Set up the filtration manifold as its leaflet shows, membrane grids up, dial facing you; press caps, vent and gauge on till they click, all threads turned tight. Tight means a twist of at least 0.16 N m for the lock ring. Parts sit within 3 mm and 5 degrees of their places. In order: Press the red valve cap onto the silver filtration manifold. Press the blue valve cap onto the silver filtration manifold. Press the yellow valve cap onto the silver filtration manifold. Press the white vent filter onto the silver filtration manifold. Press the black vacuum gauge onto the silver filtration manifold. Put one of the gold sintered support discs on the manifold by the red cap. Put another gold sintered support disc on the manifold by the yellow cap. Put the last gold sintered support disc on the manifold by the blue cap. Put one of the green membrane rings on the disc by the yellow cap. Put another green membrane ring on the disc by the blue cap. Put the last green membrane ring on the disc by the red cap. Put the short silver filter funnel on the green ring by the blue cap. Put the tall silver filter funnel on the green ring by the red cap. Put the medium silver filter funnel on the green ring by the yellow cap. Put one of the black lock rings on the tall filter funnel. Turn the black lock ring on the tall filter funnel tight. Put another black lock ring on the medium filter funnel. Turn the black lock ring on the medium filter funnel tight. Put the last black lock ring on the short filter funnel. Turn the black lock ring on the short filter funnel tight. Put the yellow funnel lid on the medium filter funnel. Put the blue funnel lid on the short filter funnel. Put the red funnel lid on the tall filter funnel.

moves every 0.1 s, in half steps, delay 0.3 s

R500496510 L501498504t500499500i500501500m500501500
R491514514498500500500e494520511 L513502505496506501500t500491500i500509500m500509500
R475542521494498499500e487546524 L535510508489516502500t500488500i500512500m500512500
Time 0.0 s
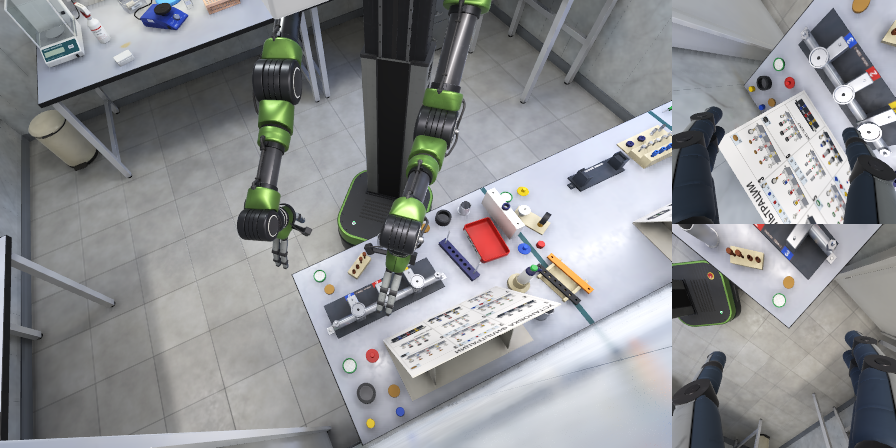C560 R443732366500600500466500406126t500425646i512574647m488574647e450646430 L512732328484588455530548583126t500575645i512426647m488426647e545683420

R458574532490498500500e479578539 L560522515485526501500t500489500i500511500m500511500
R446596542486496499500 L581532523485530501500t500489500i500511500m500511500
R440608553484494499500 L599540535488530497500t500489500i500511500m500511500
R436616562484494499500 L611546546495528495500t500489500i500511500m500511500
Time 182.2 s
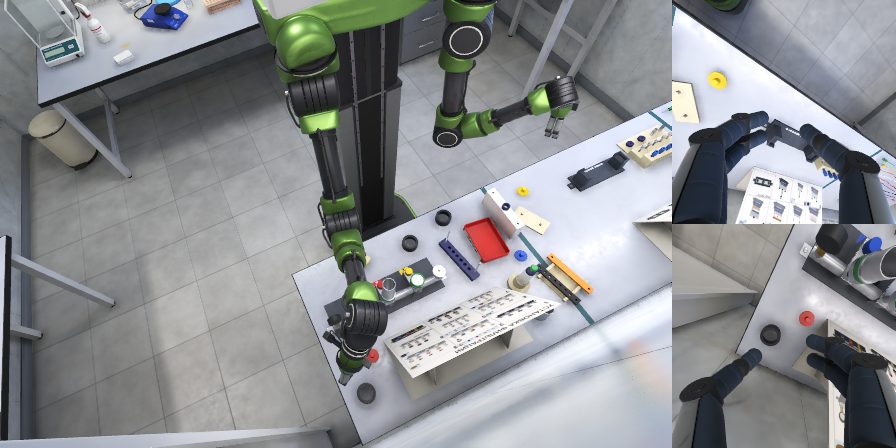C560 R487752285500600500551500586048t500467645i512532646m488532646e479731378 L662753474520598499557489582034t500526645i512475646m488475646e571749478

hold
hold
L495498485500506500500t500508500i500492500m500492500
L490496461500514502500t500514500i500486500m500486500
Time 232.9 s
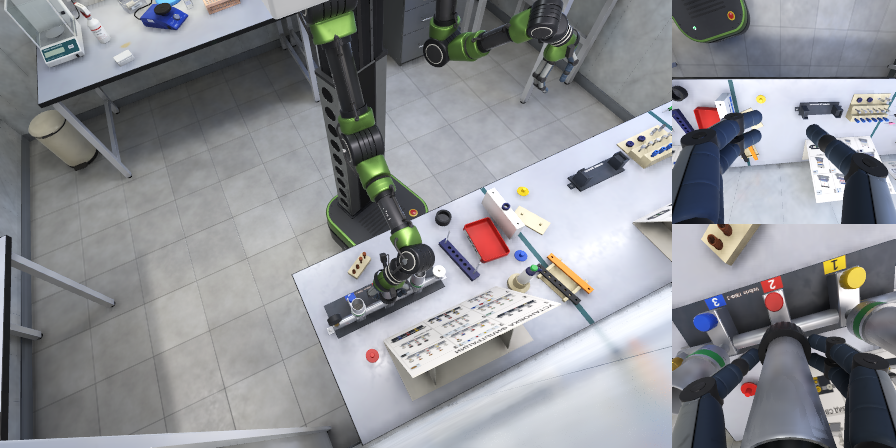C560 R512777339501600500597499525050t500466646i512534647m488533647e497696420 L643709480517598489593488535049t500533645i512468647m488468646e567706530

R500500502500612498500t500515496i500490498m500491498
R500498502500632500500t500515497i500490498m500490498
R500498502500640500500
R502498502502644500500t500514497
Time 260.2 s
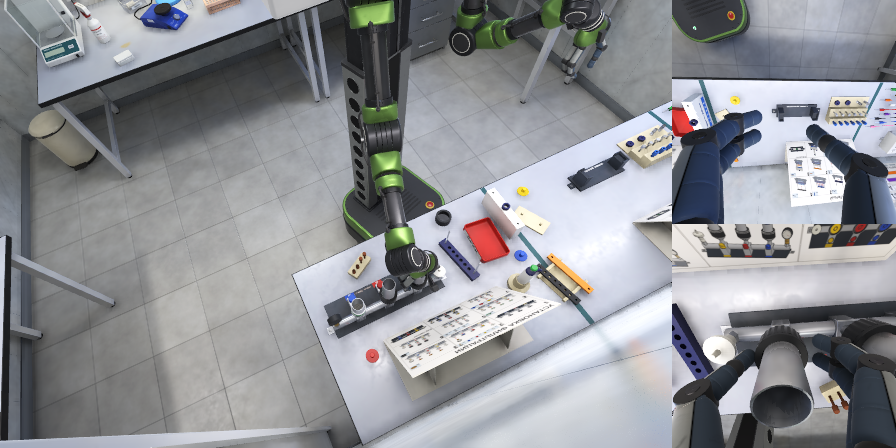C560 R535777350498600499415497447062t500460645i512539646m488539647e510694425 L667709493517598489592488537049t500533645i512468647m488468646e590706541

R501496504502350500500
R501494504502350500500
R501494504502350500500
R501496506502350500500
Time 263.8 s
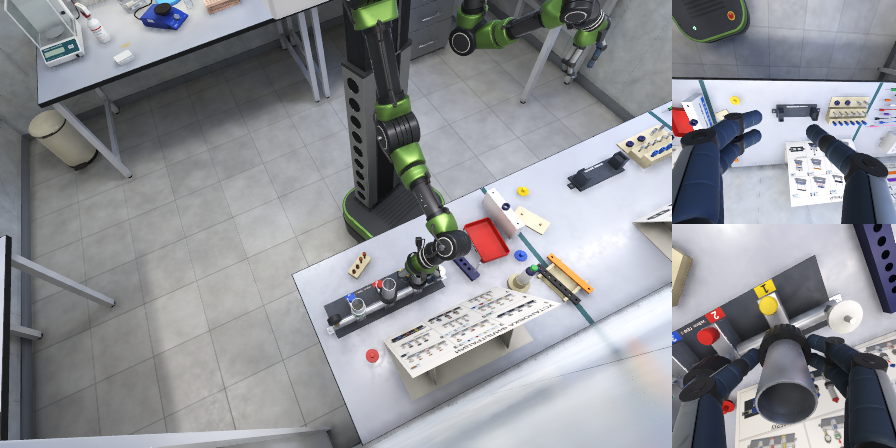C560 R535776351501600500600499500049t500467645i512533647m488533647e521695429 L667709493517598489592488537049t500533645i512468647m488468646e590706541

R498498500502650500500i500490498
R498498500502650500500
R498498500502650500500
R498498500500650500500
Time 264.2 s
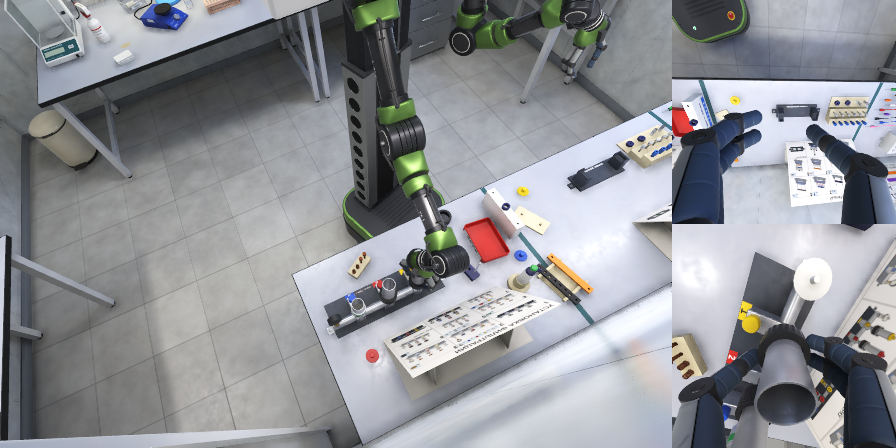C560 R535776351501600498573498431048t500466645i512532646m488532647e523687417 L667709493517598489592488537049t500533645i512468647m488468646e590706541

R498498500500652500500
R496498499500652498500
R496498499500652498500
R496498499498650498500
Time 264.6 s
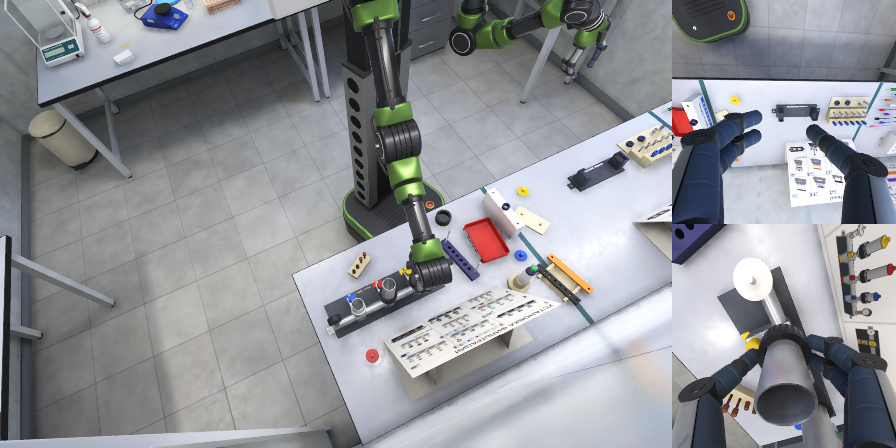C560 R536776351499600498502498400048t500466645i512531646m488531647e520683410 L668709493517598489592488537049t500533645i512468647m488468646e590706541

R498498500498650498500
R498498500498652498500
R498498502498652500500
R496498501498652500500
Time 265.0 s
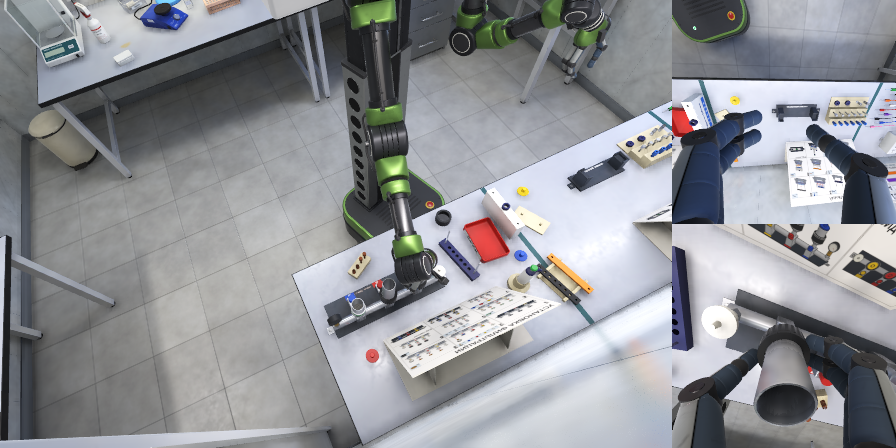C560 R535776351498600500430498429048t500465645i512531646m488531647e513689417 L668709493517598489592488537049t500533645i512468647m488468646e590706541

R496498501498652500500
R496498501496652499500
R496498501496650499500
R498498502496644501500
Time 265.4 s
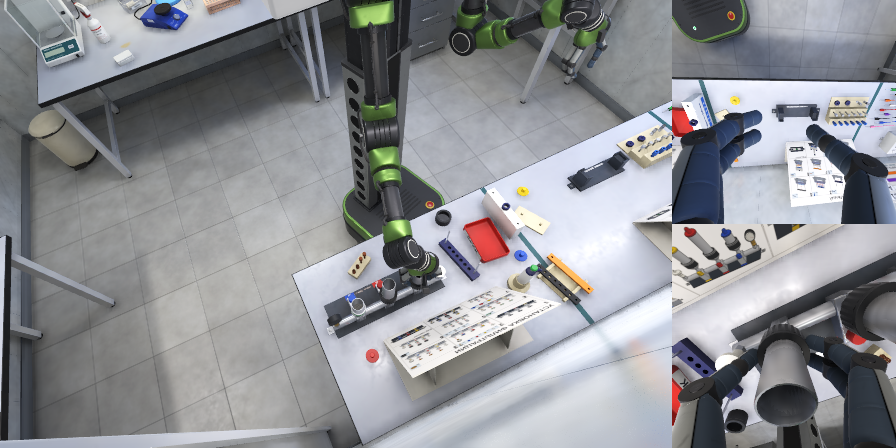C560 R535777351497600502400497500048t500465645i512531646m488531647e510697431 L667709493517598489592488537049t500533645i512468647m488468646e590706541

R498498502496634501500
R498496502494606501500
R498496500494566499500
hold
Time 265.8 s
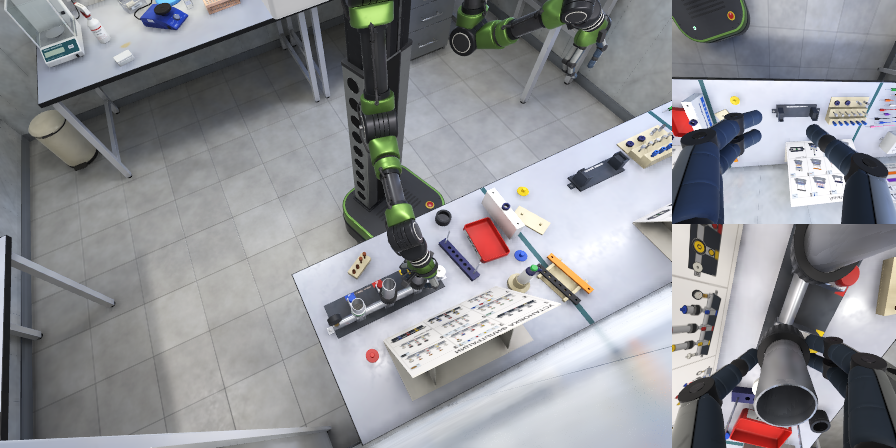C560 R535777351499600503430497571048t500465645i512531646m488531647e509702444 L668709493517598489592488537049t500533645i512468647m488468646e590706541

R498496500498512502500
hold
R498496500500502502500
hold
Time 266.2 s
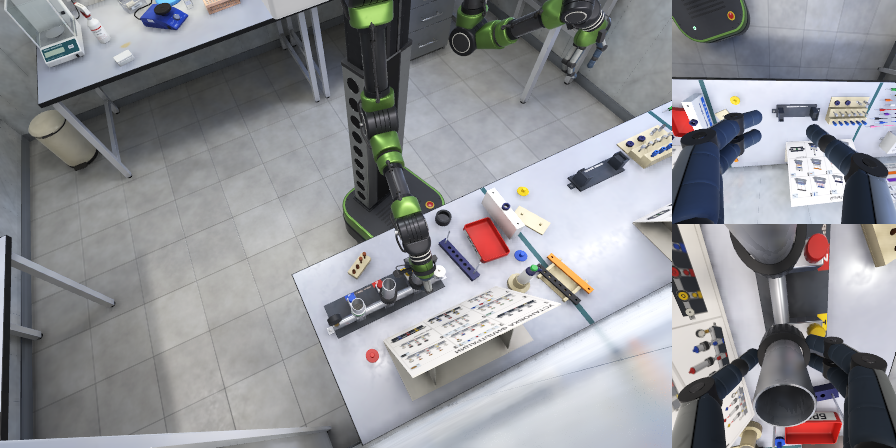C560 R535777351500600502460499592048t500466645i512531646m488531647e510703449 L667709493517598489592488537049t500533645i512468647m488468646e590706541

hold
Rt500514497i500491498m500490498
R498496502t500507499i500496499m500495499
Rt500499500i500501500m500500501
R498498502500498500500t500498500i500501500m500501500
R498498502500494500500t500497500i500502500m500502500
R498498502500476500500t500496500i500503500m500503499
R498498502500450500500t500495500i500505500m500506499
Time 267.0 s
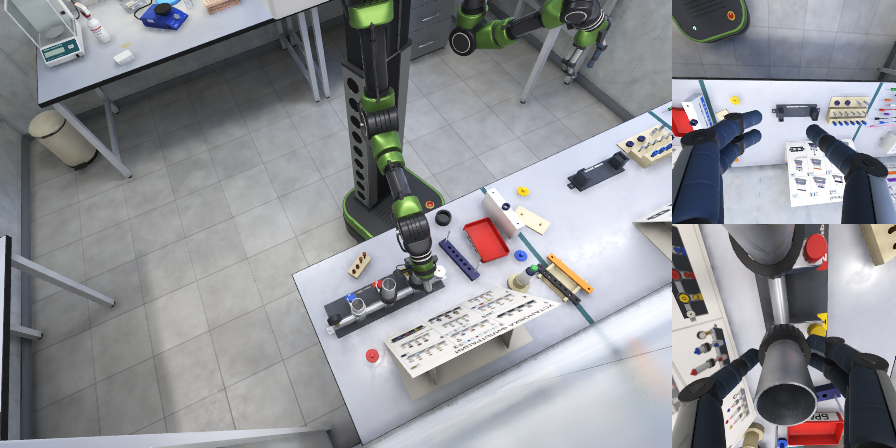C560 R535776350499600501461498592051t500465645i512533646m488533647e510703449 L667709493517598489592488537049t500533645i512468647m488468646e590706541

R498498502500416500500t500497500m500505500
R500500502500388500500m500503500
R500498500500368498500i500502500
R502498500500356498500
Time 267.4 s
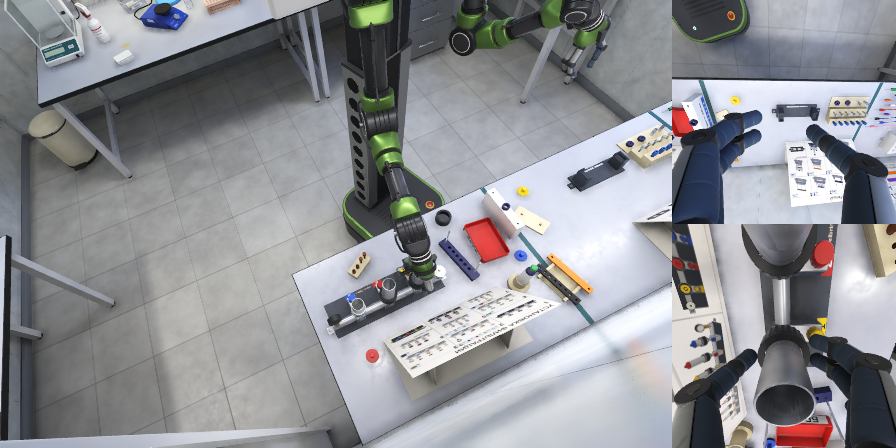C560 R535776351499600502448498586059t500460645i512536646m488537646e510703448 L667709493517598489592488537049t500533645i512468647m488468646e590706541

R500496498499350496500
R502496498501348496500
R500496500501348496500
R502496500500350498500
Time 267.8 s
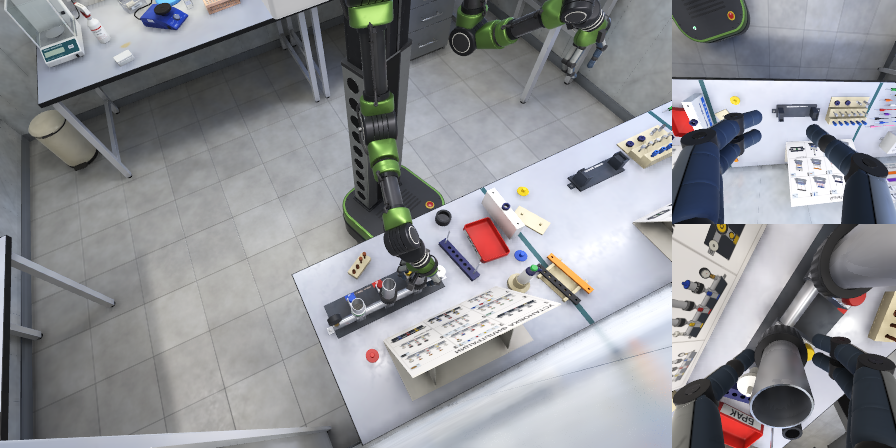C560 R535777351497600502406497534062t500460645i512539646m488539647e509701441 L667709493517598489592488537049t500533645i512468647m488468646e590706541

R502496502500350498500
R502496502502350498500
R501496504502350498500
R501496504502350500500
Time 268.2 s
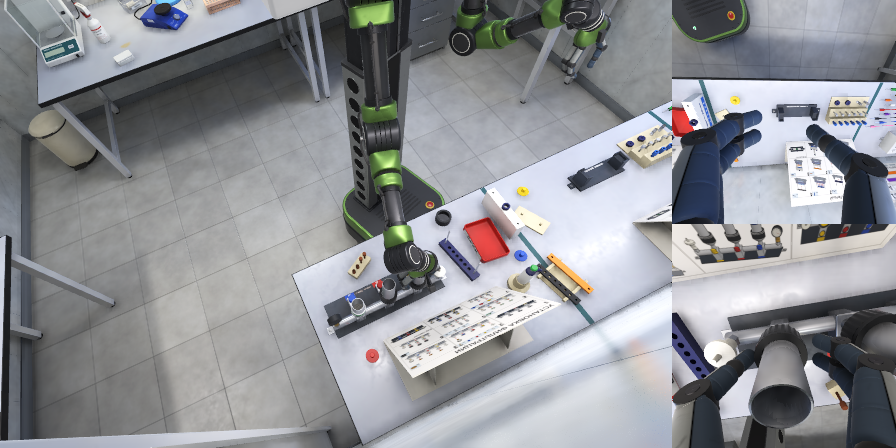C560 R535777350498600499411497455062t500460645i512539646m488539647e510695427 L667709493517598489592488537049t500533645i512468647m488468646e590706541

R501496504502350500500
R503494505502350500500
R501494506504350501500
R501496506502350500500
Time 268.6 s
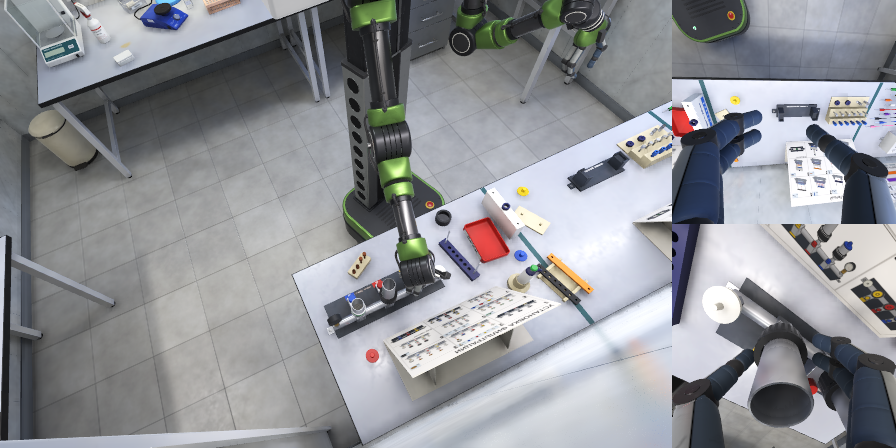C560 R535777350499600498470497405062t500460645i512539646m488539647e515687414 L667709493517598489592488537049t500533645i512468647m488468646e590706541

R501496506502350500500
R499498504502350502500
R499498506502350502500
R499496504500348502500
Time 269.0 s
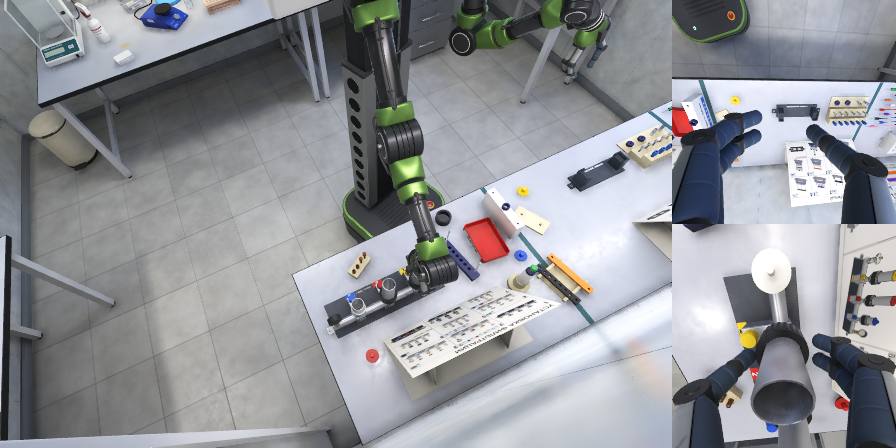C560 R535777350501600498548498412062t500460645i512539646m488539647e521683411 L667709493517598489592488537049t500533645i512468647m488468646e590706541

R499496506500348502500
R497496505500354502500
R497496505500390502500
R495496503500434502500
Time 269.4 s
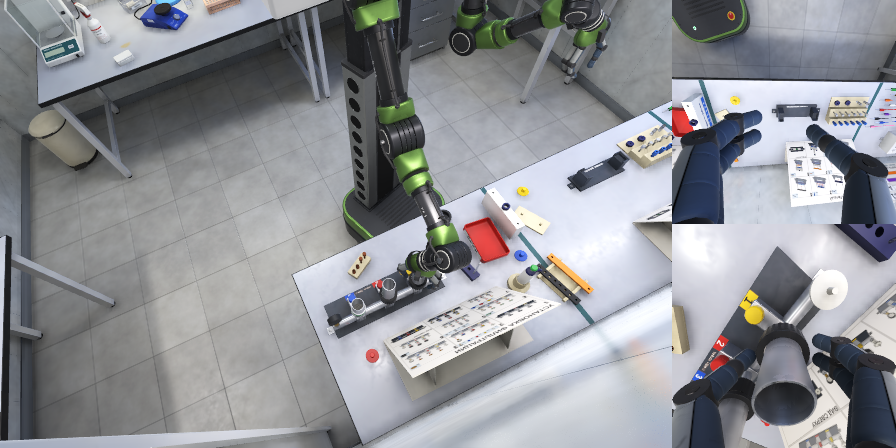C560 R536777350502600499596498473062t500460645i512539646m488539647e523690420 L667709493517598489592488537049t500533645i512468647m488468646e590706541

hold
hold
R500500502
hold
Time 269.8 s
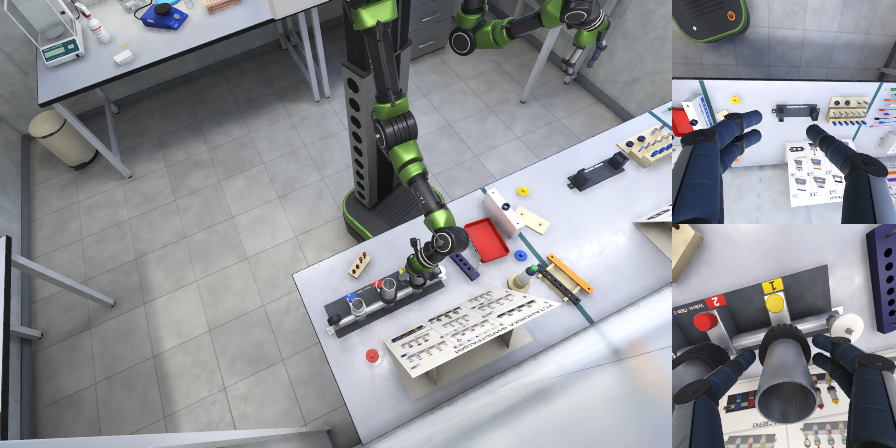C560 R535776351501600501596498529062t500460645i512539646m488539647e520697432 L667709493517598489592488537049t500533645i512468647m488468646e590706541

Rt500503500i500497500m500497500
Rt500505500i500495500m500495500
hold
Rt500505500i500495500m500495500
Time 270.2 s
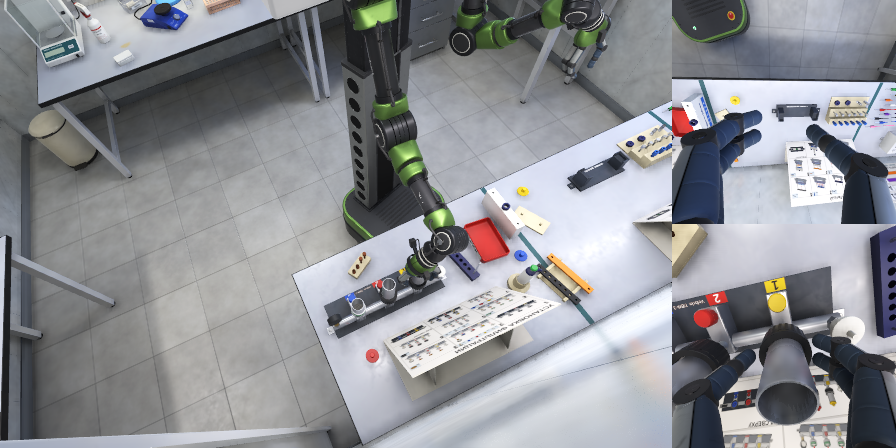C560 R535776350501600501595499531062t500460645i512539646m488539647e520697433 L668709493517598489592488537049t500533645i512468647m488468646e590706541

R500498502500502500500t500505500i500495500m500495500
Rt500505500i500495500m500499500
R500498502500504500500t500502500i500498500m500498500
R500498502500522500500t500507499i500495499m500494499
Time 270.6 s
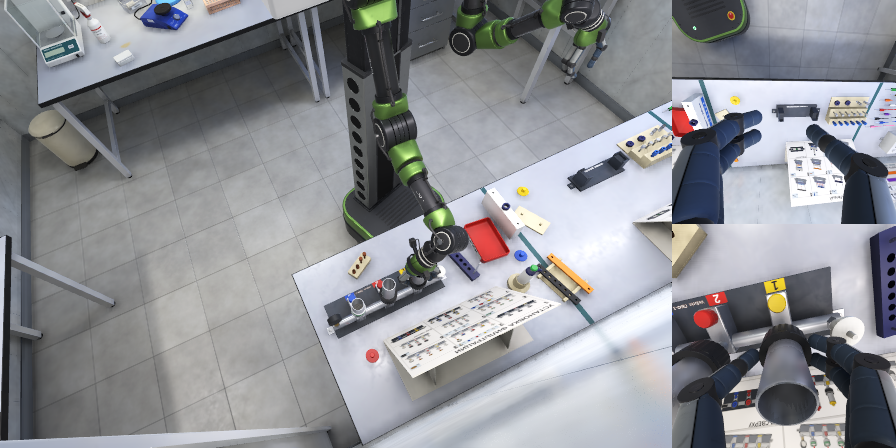C560 R535776351501600500595499531052t500465645i512534647m488534647e520697433 L667709493517598489592488537049t500533645i512468647m488468646e590706541

R500498502500546500500t500512497i500491498m500490498
R500500502500584500500t500513497i500490498m500489498
R500500500500614500500t500514497i500489498m500489498
R500498500500636500500
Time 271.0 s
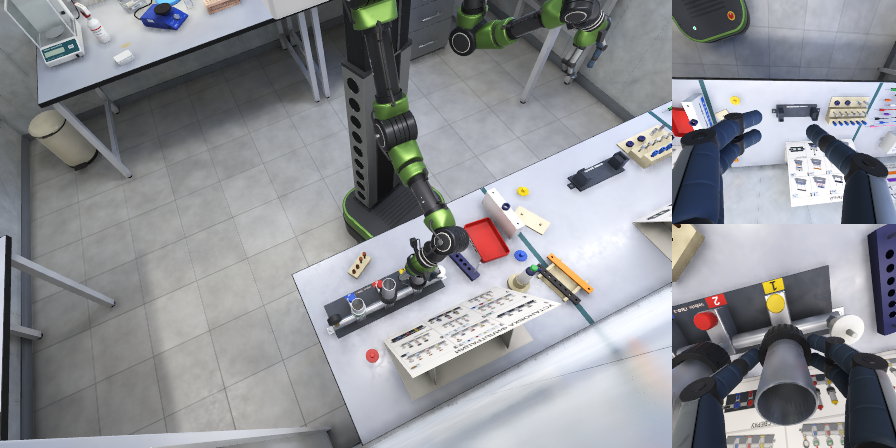C560 R535776351501600500597499526050t500466645i512533647m488534647e520697433 L667709493517598489592488537049t500533645i512468647m488468646e590706541

R500498500500646502500
R498498500502650502500
R498498500502650502500
R498498500502650500500
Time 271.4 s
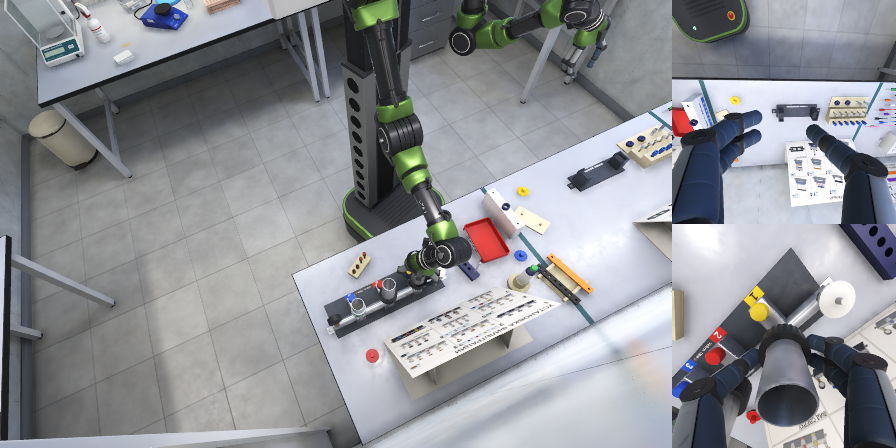C560 R535777351502600499595498469048t500467645i512532646m488532646e523692424 L667709493517598489592488537049t500533645i512468647m488468646e590706541

R498498500500652500500
R496498499500652500500
R496498499500652500500
R496498499500652498500
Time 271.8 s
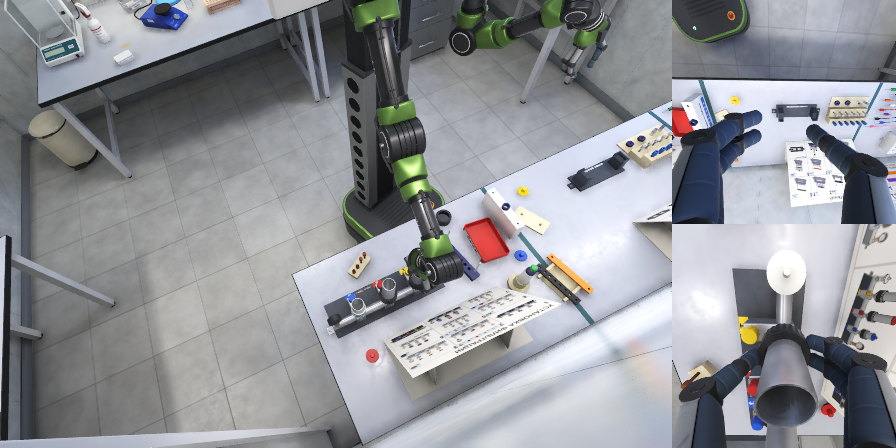C560 R536777351500600498544499410048t500466645i512531646m488532646e522684412 L668709493517598489592488537049t500533645i512468647m488468646e590706541

R496498499500652498500
R496498499498652498500
R496498499498652498500
R496498501498654498500
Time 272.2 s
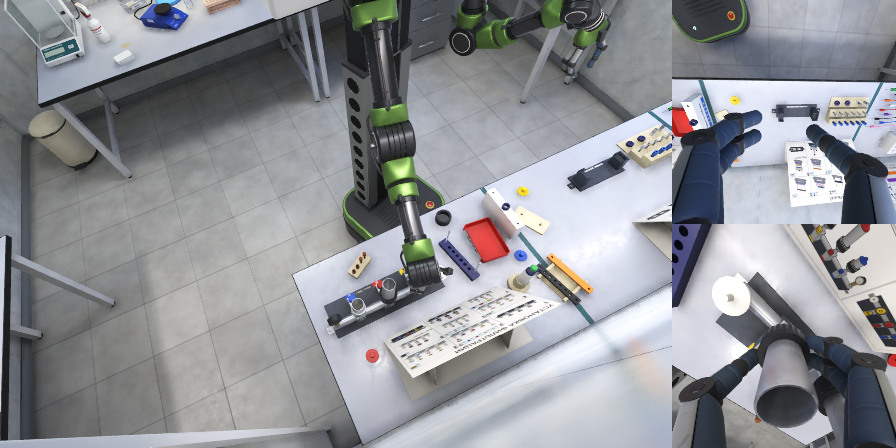C560 R536777351498600499466498406048t500466645i512531646m488532646e517685412 L668709493517598489592488537049t500533645i512468647m488468646e590706541

R496498501498654498500i500492499
R496498501498654500500
R496498501498652500500
R496498501498652500500
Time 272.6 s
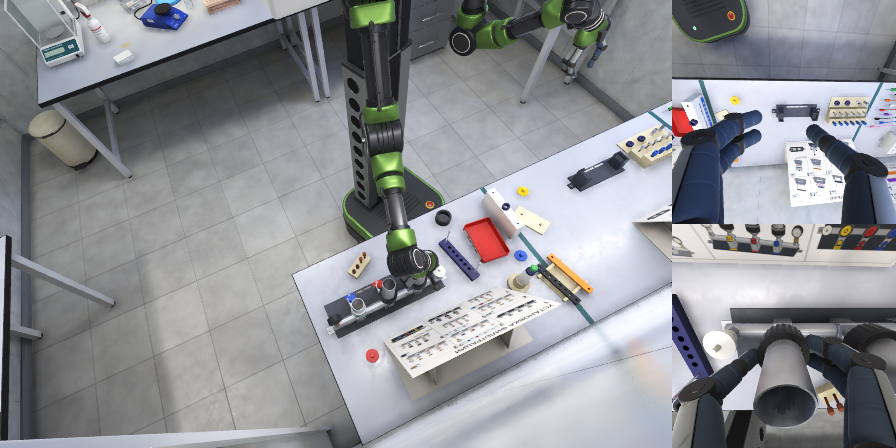C560 R535777350497600500409498459048t500466645i512531646m488531646e511693423 L668709493517598489592488537049t500533645i512468647m488468646e590706541

R496498501496652499500
R496498501496646499500
R498498502496638501500
R498498502494610501500
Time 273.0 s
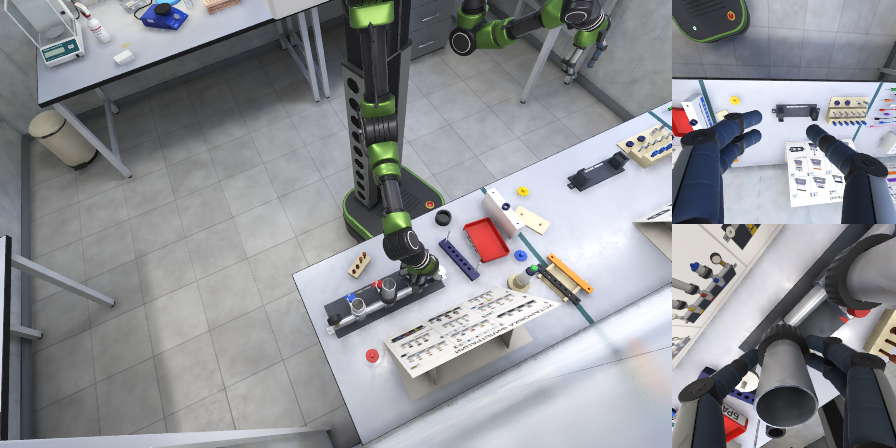C560 R535777351498600503407497537048t500466645i512531647m488531646e509700438 L668709493517598489592488537049t500533645i512468647m488468646e590706541

R498498500494572501500
hold
hold
hold
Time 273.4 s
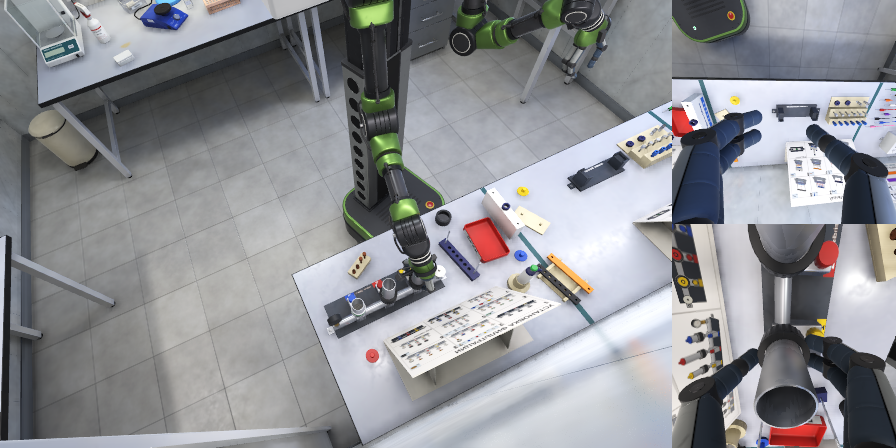C560 R535777351499600503453497588048t500466645i512531647m488531646e510703447 L668709493517598489592488537049t500533645i512468647m488468646e590706541

hold
hold
R496498501500500500500t500507499i500495499m500495499
Rt500499500i500499500m500499500
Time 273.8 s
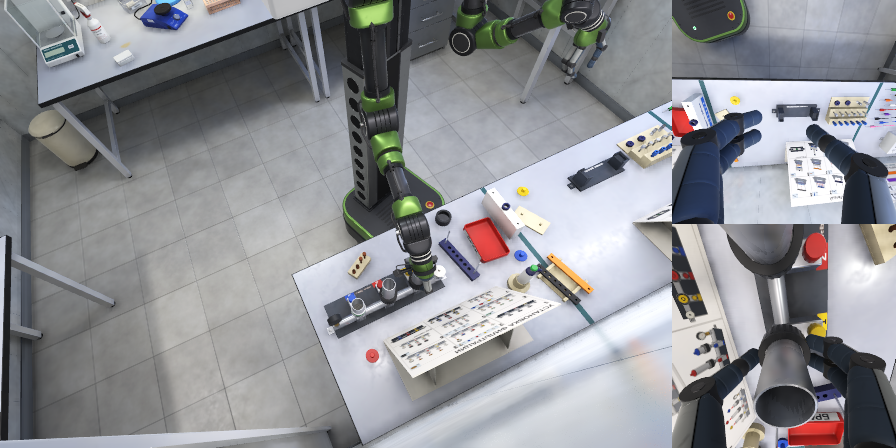C560 R535777350500600502462498593048t500466645i512531647m488532646e510703449 L667709493517598489592488537049t500533645i512468647m488468646e590706541

R496498501500498500500t500498500i500501500m500501500
R498498502500494500500t500497500i500503500m500503500
R498498502500474500500t500497500i500504500m500504500
R498498502500450500500t500495500i500507500m500506500
R498498502500416500500m500504500
R500498502500388500500t500498500i500504500
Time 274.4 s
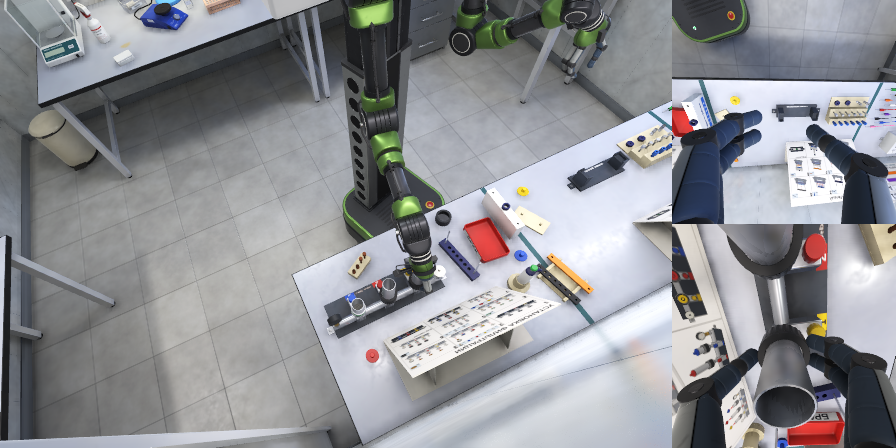C560 R535777351500600502461498592052t500464645i512533647m488534647e510703449 L667709493517598489592488537049t500533645i512468647m488468646e590706541

R500498500498368498500
R500498498498356498500
R500496498499352496500
R502496498499350496500
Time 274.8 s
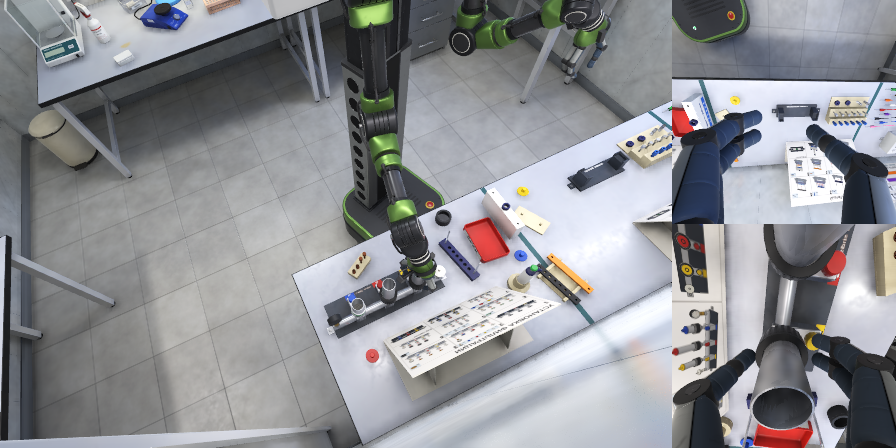C560 R535777351498600503432497573062t500460645i512539647m488538646e509703446 L667709493517598489592488537049t500533645i512468647m488468646e590706541

R502496500501350496500
R502496500500350498500
R502496502502350498500
R502496502502350498500
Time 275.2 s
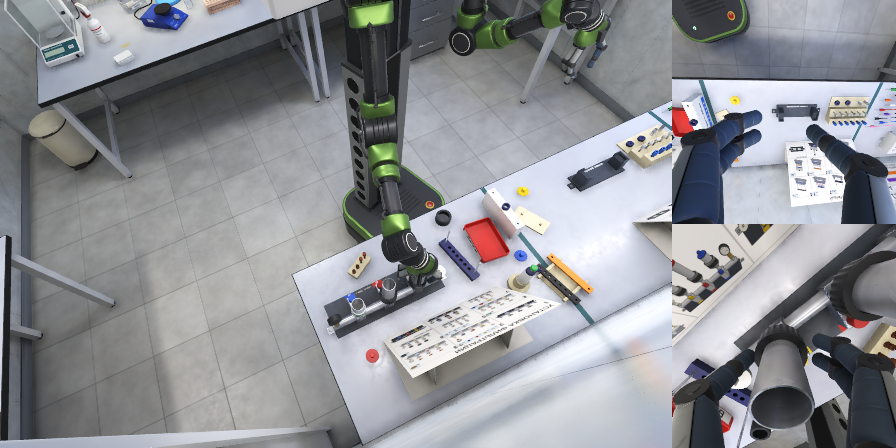C560 R535777351497600501400497505062t500460645i512539647m488538646e509699434 L667709493517598489592488537049t500533645i512468647m488468646e590706541

R502496502502352498500
R501496504502352498500
R501494504502352500500
R501494506502350500500
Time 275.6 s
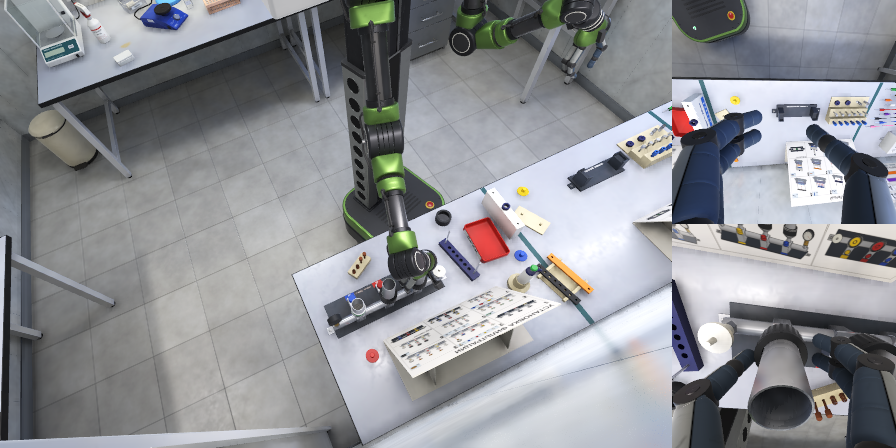C560 R535777350498600499427498432062t500460645i512539647m488538646e512691420 L667709493517598489592488537049t500533645i512468647m488468646e590706541

R501494504502350500500
R501496506502350500500
R501496504502350500500
R501498506502350502500
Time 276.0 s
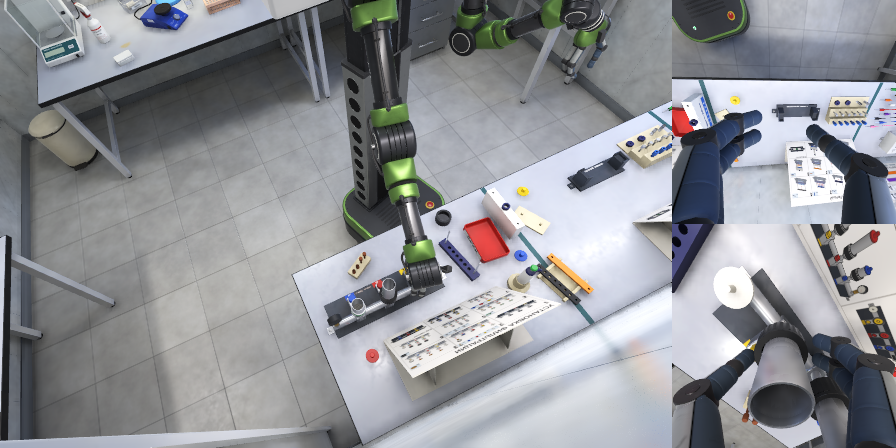C560 R535777350500600498497498400062t500460645i512539647m488538646e518683410 L667709493517598489592488537049t500533645i512468647m488468646e590706541

R499498504500350502500
R499498506500350502500
R497496505500350502500
R497496505500356502500
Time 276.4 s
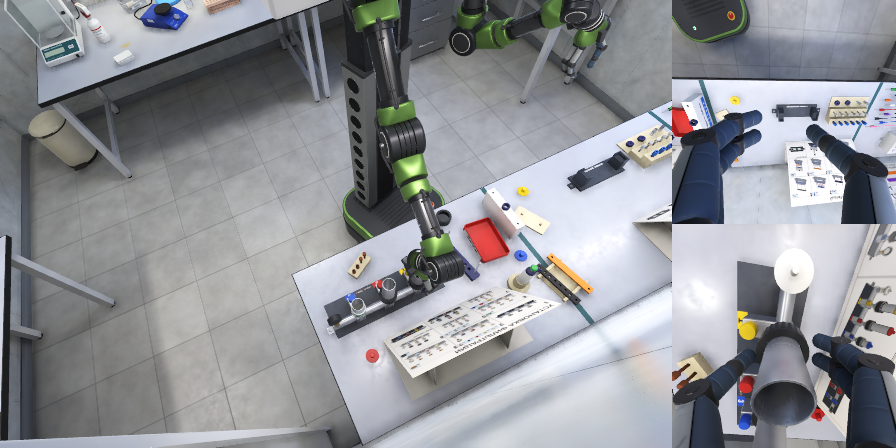C560 R535777350502600499570498429062t500460645i512539647m488538646e523685414 L667709493517598489592488537049t500533645i512468647m488468646e590706541

R497496505500390502500
R497496503500434502500
hold
hold
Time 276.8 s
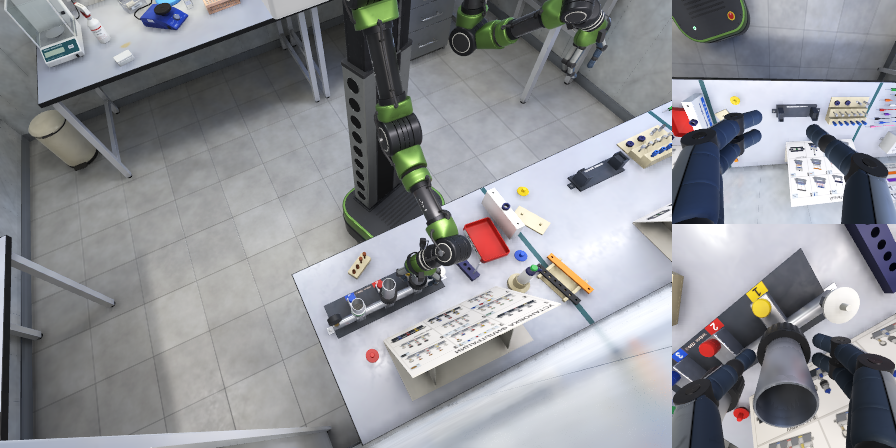C560 R535777350502600500600498500062t500460645i512539647m488538646e522694427 L667709493517598489592488537049t500533645i512468647m488468646e590706541

hold
hold
Rt500503500i500497500m500497500
Rt500505500i500495500m500495500
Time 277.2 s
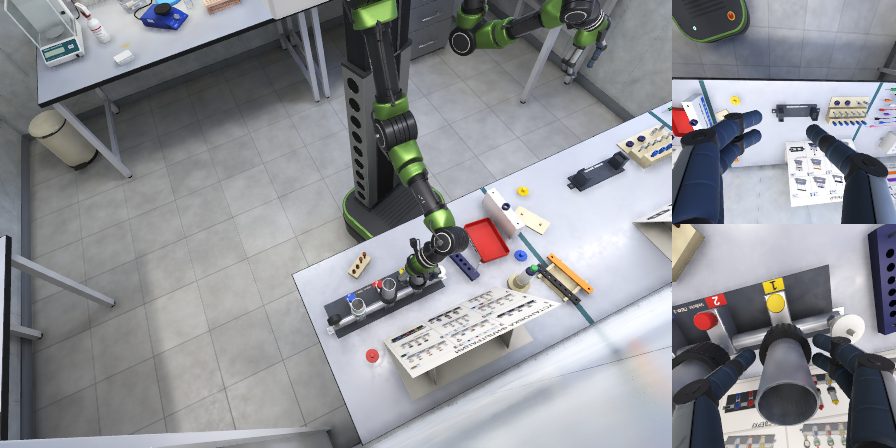C560 R535777351501600500596499529062t500460645i512539647m488538646e520697433 L667709493517598489592488537049t500533645i512468647m488468646e590706541

R500498502500502500500t500505500
Rt500505500i500495500m500495500
Rt500505500i500495500m500495500
R498500502500506500500t500505500i500495500m500495500
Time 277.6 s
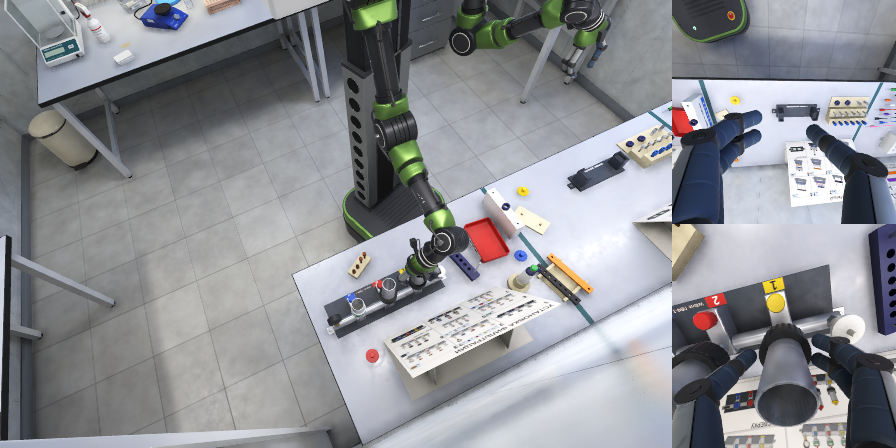C560 R535777351501600500596499529058t500462645i512537647m488537647e520697433 L667709493517598489592488537049t500533645i512468647m488468646e590706541

R498500502500524500500t500502500i500498500m500499500
R498500502500548500500t500507499i500495499m500495499
R500500502500584500500t500512497i500491498m500491498
R500500502500612500500t500513497i500489498m500489498
